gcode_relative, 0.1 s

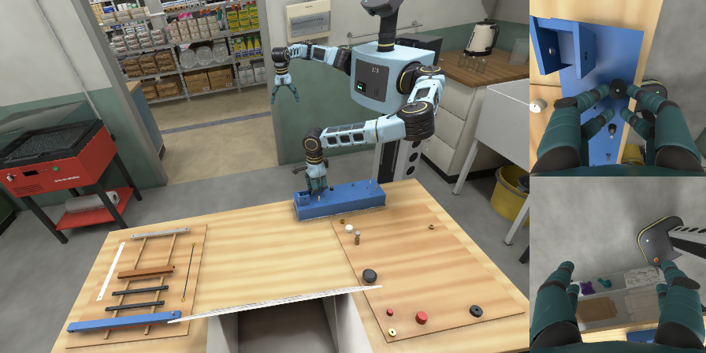R 362 -341 239, 0 0 -100, -87 50 0, 112, tips 19 -66 131, 19 66 131, -19 66 131, -19 -66 131. L 513 202 80, -1 0 -100, -17 -98 0, 19, tips 19 18 131, 19 -18 131, -19 -11 129, -19 11 129. Base. Camera 925 904 770, -23 -77 -60, -91 39 -14

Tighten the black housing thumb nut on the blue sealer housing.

T2 G91 G1 X-0.3 Y-0.2 Z-0.1 A0.1 B0.0 C-0.2 S4.5
